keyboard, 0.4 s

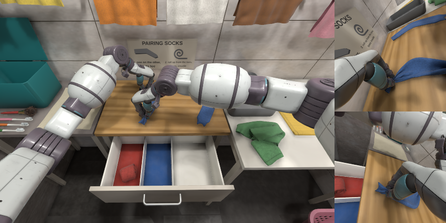R -107 545 471, 0 100 -1, -89 0 45, 0, tips 22 46 155, 31 65 156, 5 61 155. L -117 545 665, -2 100 3, -87 0 -49, 0, tips 21 -44 154, 30 -64 155, 5 -62 155. Base. Head 0 48. Camera 1408, 0 74 67, 100 0 0

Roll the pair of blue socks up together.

R> r24 w1 L> r25 i2 j1
